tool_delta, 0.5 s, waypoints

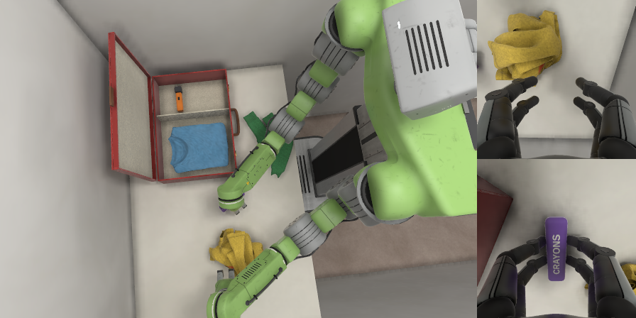R -31 1231 75, 0 100 0, 66 0 -76, 27, tips 18 -21 146, 18 22 146, -18 21 146, -18 -22 146. L -42 1098 -226, 0 100 0, 11 0 -99, 59, tips 18 37 146, 18 -38 146, -18 -38 146, -18 38 146. Base. Camera 1257, -1 98 19, 100 1 0

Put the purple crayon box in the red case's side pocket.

R501489421500500501486t500513496i500482494m500484494r500515494 L500500500500500500499t500500500i500500501m500500501r500500501 B501500500
